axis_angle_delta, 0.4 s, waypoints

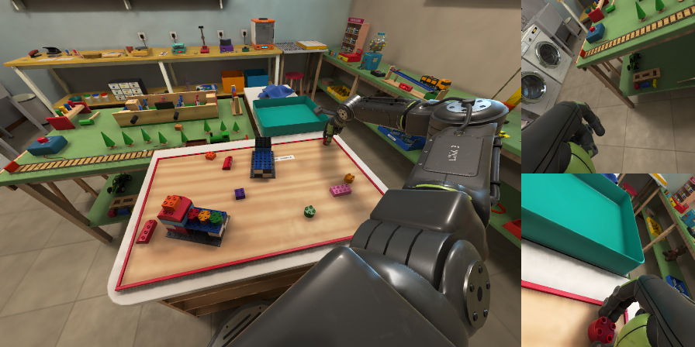R 453 -685 33, 0 1 -100, 71 -71 -1, 29, tips 15 24 124, 24 67 126, 6 69 125, -10 40 66, -21 39 60. L 548 373 130, -4 -1 -100, -99 -16 4, 33, tips 15 -14 110, 15 -80 111, 6 -44 74, -10 -41 66, -22 -40 59. Base. Head -36 45. Camera 87 -49 485, 57 -41 -71, -58 -81 0

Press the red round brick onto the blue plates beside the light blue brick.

right position: 0.0 0.0 0.0; gripper: 2.4; thumb: 0.0 0.4 -0.1; index: 0.0 -0.4 -0.1; middle: 0.0 -0.2 -0.1; ring: 0.0 0.0 -0.1; little: 0.0 0.0 0.0
left rotation: 0.78 -0.63 -0.01 0.1; gripper: 3.4; thumb: 0.0 0.0 0.0; index: 0.0 -0.1 0.0; middle: 0.0 0.0 0.0; ring: 0.0 0.0 -0.1; little: 0.0 0.0 0.0
